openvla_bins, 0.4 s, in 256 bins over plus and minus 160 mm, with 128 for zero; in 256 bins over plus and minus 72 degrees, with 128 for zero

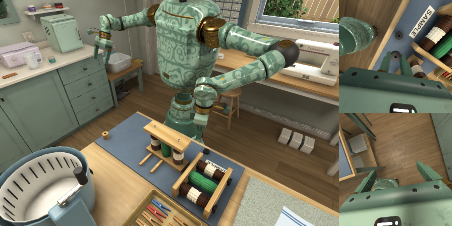R -410 -317 1100, -30 90 30, -73 -42 53, 110. L 125 85 768, -1 79 61, -30 58 -76, 25. Base. Camera 650, 0 -79 -62

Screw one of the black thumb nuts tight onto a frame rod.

128 128 128 128 128 128 255 100 93 77 128 120 122 0 128 128 128
